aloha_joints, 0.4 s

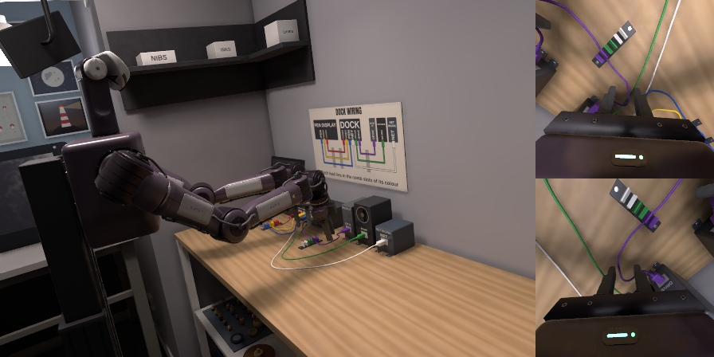R joints 46 -10 -15 51 -6 -86 67, 682 -45 57, 20 0 -98, 67 73 14, 32. L joints 48 -9 -7 48 22 -96 40, 667 119 57, 1 -5 -100, -76 65 -4, 32. Torso joints 787. Base. Camera 70 -1085 554, 36 91 -22, 91 -40 -15
[0.846, -0.161, -0.126, 0.834, 0.377, -1.668, 0.690, 0.29, 0.804, -0.183, -0.263, 0.886, -0.101, -1.507, 1.176, 0.29, 0.787, 0.000, 0.000, 0.000]

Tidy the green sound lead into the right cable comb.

[0.660, -0.091, -0.353, 1.168, 0.404, -1.772, 0.673, 0.14, 0.609, -0.110, -0.307, 1.237, -0.183, -1.619, 1.103, 0.14, 0.787, 0.000, 0.000, 0.000]
